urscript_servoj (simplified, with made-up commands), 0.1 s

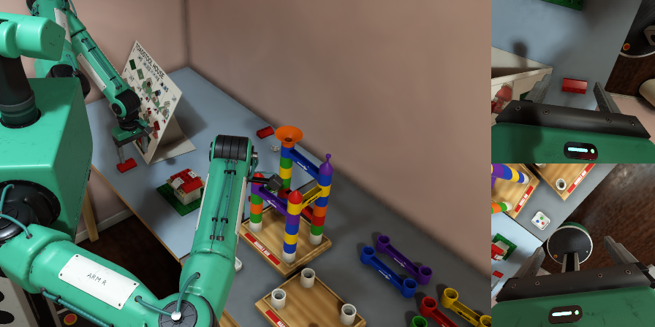R joints 96 39 -82 117 99 -98 79, 484 -130 369, 0 0 -100, 0 -100 0, 110. L joints 52 110 -107 137 55 -46 -15, 186 481 84, 0 -1 -100, -81 -59 0, 79. Torso joints 668. Base. Camera 436 -921 1234, 7 75 -65, 100 -8 2
right: servoj([1.6731, 0.6792, -1.4386, 2.0395, 1.7323, -1.7097, 1.3776])
right: rq_move(0)
left: servoj([0.9152, 1.9213, -1.8701, 2.3840, 0.9519, -0.8079, -0.2662])
left: rq_move(71)
set_torso([0.668])
set_base([0.000, 0.000, 0.0000])

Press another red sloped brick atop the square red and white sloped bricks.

right: servoj([1.6707, 0.6786, -1.4404, 2.0388, 1.7292, -1.7081, 1.3770])
left: servoj([0.9108, 1.9559, -1.9603, 2.3358, 0.9012, -0.7149, -0.2870])
set_torso([0.669])
set_base([0.000, 0.000, 0.0002])
